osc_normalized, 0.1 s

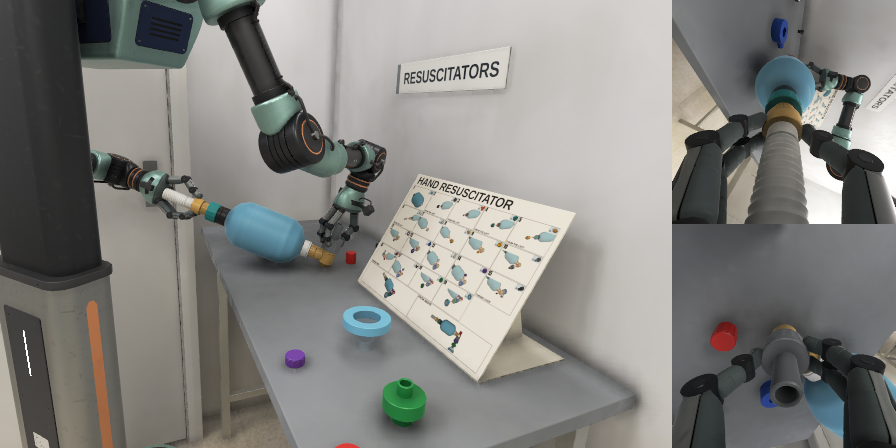R 420 -308 76, -15 29 -95, -91 34 25, 38, tips 0 -28 145, 12 27 146, -12 28 146. L 278 38 153, 23 -92 -32, 27 -26 93, 32, tips 0 25 145, 12 -25 146, -12 -24 145. Base. Camera -530 -757 396, 88 41 -25, 44 -90 4

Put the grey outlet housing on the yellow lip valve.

[0.000, 0.000, 0.000, -0.026, 0.046, -0.159, 0.64, 0.000, 0.000, 0.000, 0.000, 0.000, 0.000, 0.000, 0.000, 0.000, 0.000, 0.000, 0.000, 0.000, 0.000, 0.000, 0.73, 0.000, 0.000, 0.000, 0.000, 0.000, 0.000, 0.000, 0.000, 0.000, 0.000, 0.000, 0.000]
